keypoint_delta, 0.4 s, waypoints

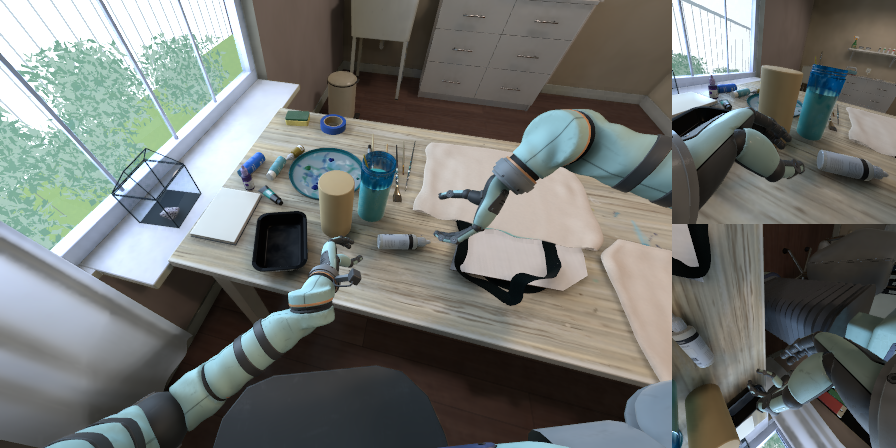R 209 385 312, -64 64 44, -10 49 -87, 62, tips 12 2 105, 18 76 106, 3 76 105. L 45 531 321, 71 56 43, 48 6 -88, 30, tips 13 -17 105, 17 -61 106, 3 -59 105. Camera 632, 1 80 60, 100 -1 0

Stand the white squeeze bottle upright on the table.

R511563567486530466492497442t500500500i500499500m500500500 L467460481514501474485498526t500514500i500485499m500484500
